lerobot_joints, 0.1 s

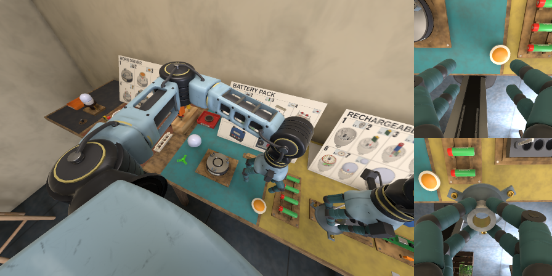R joints 86 53 -84 123 -91 93 -36, 394 -163 197, 0 0 -100, 26 -96 0, 10, tips 19 -15 129, 19 11 131, -19 11 130, -19 -13 130. L joints 93 29 -95 117 -90 86 13, 367 42 175, 1 0 -100, 26 -96 0, 64, tips 19 40 131, 19 -40 131, -19 -40 131, -19 40 131. Torso joints 724. Base. Head 41 50. Camera 111 50 617, 48 42 -77, 66 -75 0
{"right_j1.pos": 86.1, "right_j2.pos": 53.0, "right_j3.pos": -84.1, "right_j4.pos": 122.6, "right_j5.pos": -90.6, "right_j6.pos": 93.3, "right_j7.pos": -35.9, "right_grip.pos": 9, "right_thumb_x.pos": 18.8, "right_thumb_y.pos": -15.1, "right_thumb_z.pos": 129.4, "right_index_x.pos": 18.6, "right_index_y.pos": 11.2, "right_index_z.pos": 130.5, "right_middle_x.pos": -18.6, "right_middle_y.pos": 10.6, "right_middle_z.pos": 130.1, "right_ring_x.pos": -18.6, "right_ring_y.pos": -13.2, "right_ring_z.pos": 130.1, "left_j1.pos": 92.6, "left_j2.pos": 28.9, "left_j3.pos": -94.9, "left_j4.pos": 117.1, "left_j5.pos": -90.1, "left_j6.pos": 85.8, "left_j7.pos": 13.3, "left_grip.pos": 57, "left_thumb_x.pos": 18.7, "left_thumb_y.pos": 40.1, "left_thumb_z.pos": 130.8, "left_index_x.pos": 18.6, "left_index_y.pos": -40.1, "left_index_z.pos": 131.0, "left_middle_x.pos": -18.6, "left_middle_y.pos": -39.8, "left_middle_z.pos": 130.9, "left_ring_x.pos": -18.6, "left_ring_y.pos": 39.7, "left_ring_z.pos": 130.7, "t1.pos": 723.6, "forward.pos": 0.0, "left.pos": 0.0, "turn_left.pos": 0.0, "pan.pos": 41.4, "tilt.pos": 50.3}

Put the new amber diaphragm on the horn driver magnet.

{"right_j1.pos": 86.1, "right_j2.pos": 53.0, "right_j3.pos": -84.1, "right_j4.pos": 122.6, "right_j5.pos": -90.5, "right_j6.pos": 93.4, "right_j7.pos": -35.9, "right_grip.pos": 0, "right_thumb_x.pos": 18.5, "right_thumb_y.pos": -6.6, "right_thumb_z.pos": 126.4, "right_index_x.pos": 19.6, "right_index_y.pos": -7.1, "right_index_z.pos": 122.1, "right_middle_x.pos": -17.6, "right_middle_y.pos": -7.1, "right_middle_z.pos": 121.1, "right_ring_x.pos": -17.6, "right_ring_y.pos": 9.6, "right_ring_z.pos": 118.2, "left_j1.pos": 92.6, "left_j2.pos": 28.8, "left_j3.pos": -94.9, "left_j4.pos": 117.0, "left_j5.pos": -90.1, "left_j6.pos": 85.8, "left_j7.pos": 13.3, "left_grip.pos": 58, "left_thumb_x.pos": 18.7, "left_thumb_y.pos": 40.3, "left_thumb_z.pos": 130.8, "left_index_x.pos": 18.6, "left_index_y.pos": -40.4, "left_index_z.pos": 131.0, "left_middle_x.pos": -18.6, "left_middle_y.pos": -40.3, "left_middle_z.pos": 130.9, "left_ring_x.pos": -18.6, "left_ring_y.pos": 40.1, "left_ring_z.pos": 130.7, "t1.pos": 723.7, "forward.pos": -0.1, "left.pos": -5.6, "turn_left.pos": 0.0, "pan.pos": 41.3, "tilt.pos": 50.3}
